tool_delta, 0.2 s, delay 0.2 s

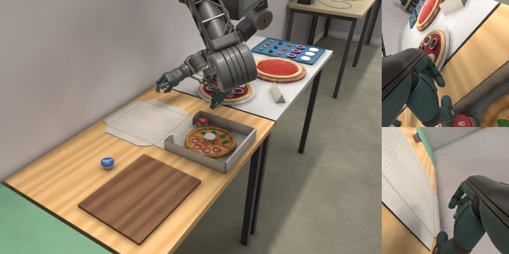R -139 755 1417, -67 75 0, -48 -43 -77, 29, tips 16 16 107, 16 77 107, 6 43 74, -10 41 66. L 104 717 1231, -26 95 16, -54 -1 -84, 9, tips 17 -30 106, 18 -64 108, 6 -43 75, -10 -40 66. Base. Camera 811, 0 55 83, 100 0 0

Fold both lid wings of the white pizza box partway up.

R520488523501499501501t500500500i500500500m500501500r500500500 L518500554500500501501t500500499i500500500m500499500r500500500 B500500500
